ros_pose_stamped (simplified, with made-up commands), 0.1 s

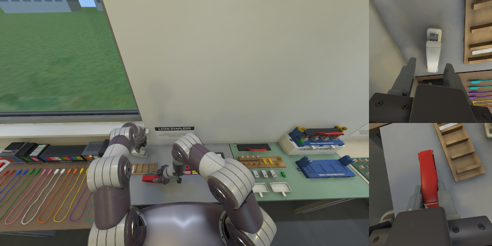R 339 169 98, 9 66 -75, 99 -12 2, 28. L 563 319 102, 10 23 -97, -92 39 0, 52. Base. Camera 26 0 895, 71 -2 -70, -3 -100 0
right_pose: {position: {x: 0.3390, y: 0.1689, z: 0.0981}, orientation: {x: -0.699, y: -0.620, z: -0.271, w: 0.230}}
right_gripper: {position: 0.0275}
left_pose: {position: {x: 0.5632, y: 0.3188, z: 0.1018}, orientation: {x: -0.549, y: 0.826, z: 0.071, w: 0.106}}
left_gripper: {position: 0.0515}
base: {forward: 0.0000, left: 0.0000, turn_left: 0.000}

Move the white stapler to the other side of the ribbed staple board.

right_pose: {position: {x: 0.3443, y: 0.1254, z: 0.1119}, orientation: {x: -0.795, y: -0.494, z: -0.302, w: 0.183}}
right_gripper: {position: 0.0004}
left_pose: {position: {x: 0.5630, y: 0.3185, z: 0.1020}, orientation: {x: -0.549, y: 0.826, z: 0.071, w: 0.108}}
base: {forward: -0.0001, left: 0.0000, turn_left: 0.000}
